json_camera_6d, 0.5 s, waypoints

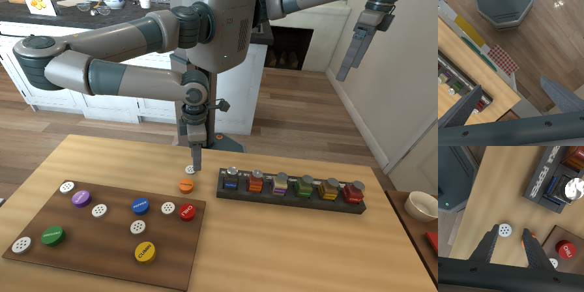R -75 47 716, -5 73 68, 18 68 -71, 52. L 408 -240 691, -5 73 68, 65 -49 57, 128. Base. Camera 593, 5 -73 -68
{"right": {"position": [-0.075, 0.047, 0.716], "rotation": [0.981, -0.088, 0.170, 0.185, 0.676, -0.713], "gripper": 0.052}, "left": {"position": [0.408, -0.240, 0.691], "rotation": [-0.755, -0.477, 0.449, 0.654, -0.492, 0.575], "gripper": 0.128}, "base": [0.000, 0.000, 0.000]}

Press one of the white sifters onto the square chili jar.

{"right": {"position": [-0.096, 0.052, 0.736], "rotation": [0.993, 0.108, -0.039, -0.102, 0.673, -0.732], "gripper": 0.052}, "left": {"position": [0.409, -0.239, 0.691], "rotation": [-0.755, -0.477, 0.450, 0.654, -0.492, 0.575], "gripper": 0.128}, "base": [-0.001, 0.000, 0.000]}
